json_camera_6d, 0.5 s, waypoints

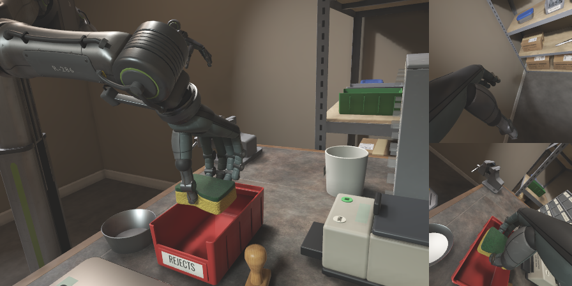R -19 74 531, 9 95 29, 48 -29 83, 50, tips 19 19 149, 25 87 150, 5 86 149, -15 82 145, -33 83 130. L -94 -449 1716, 7 96 28, -97 14 -20, 114, tips 18 13 147, 25 -124 148, 5 -124 149, -15 -125 145, -33 -123 122. Camera 337, -8 -96 -28
{"right": {"position": [-0.019, 0.074, 0.531], "rotation": [-0.873, -0.068, 0.482, 0.479, -0.295, 0.827], "gripper": 0.050, "thumb": [0.019, 0.019, 0.149], "index": [0.025, 0.087, 0.150], "middle": [0.005, 0.086, 0.149], "ring": [-0.015, 0.082, 0.145], "little": [-0.033, 0.083, 0.130]}, "left": {"position": [-0.094, -0.449, 1.716], "rotation": [0.234, 0.259, -0.937, -0.969, 0.136, -0.204], "gripper": 0.114, "thumb": [0.018, 0.013, 0.147], "index": [0.025, -0.124, 0.148], "middle": [0.005, -0.124, 0.149], "ring": [-0.015, -0.125, 0.145], "little": [-0.033, -0.123, 0.122]}}

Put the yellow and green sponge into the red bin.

{"right": {"position": [-0.014, 0.147, 0.548], "rotation": [-0.885, -0.064, 0.462, 0.460, -0.287, 0.841], "gripper": 0.035, "thumb": [0.017, 0.025, 0.148], "index": [0.025, 0.084, 0.149], "middle": [0.005, 0.085, 0.149], "ring": [-0.015, 0.080, 0.145], "little": [-0.033, 0.083, 0.130]}, "left": {"position": [-0.094, -0.449, 1.717], "rotation": [0.234, 0.258, -0.937, -0.969, 0.137, -0.204], "gripper": 0.114, "thumb": [0.018, 0.013, 0.147], "index": [0.025, -0.124, 0.148], "middle": [0.005, -0.124, 0.149], "ring": [-0.015, -0.125, 0.145], "little": [-0.033, -0.123, 0.122]}}
